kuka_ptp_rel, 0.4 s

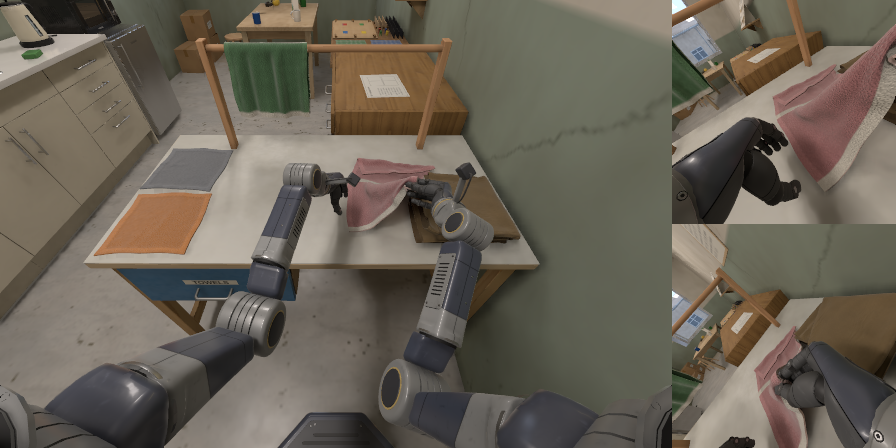R joints -31 29 50 94 9 -51 58, 655 -200 985, 71 64 -29, 59 -77 -24, 0, tips 15 42 124, 22 53 126, 3 49 126, -12 47 122, -28 49 109. L joints -18 50 5 53 6 -59 6, 688 -17 891, 6 -25 -97, -98 19 -11, 54, tips 15 -12 124, 21 -81 126, 4 -81 125, -12 -81 121, -28 -84 109. Torso joints 576. Base. Head 0 48. Camera 113 0 1436, 67 0 -75, 0 -100 0

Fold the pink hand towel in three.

R: PTP_REL {A1 0.55, A2 -0.26, A3 0.06, A4 0.11, A5 0.79, A6 -0.23, A7 -0.61}
L: PTP_REL {A1 -1.35, A2 5.40, A3 -3.49, A4 -12.39, A5 -1.23, A6 3.60, A7 -5.80}
L: GRIP(53.8)
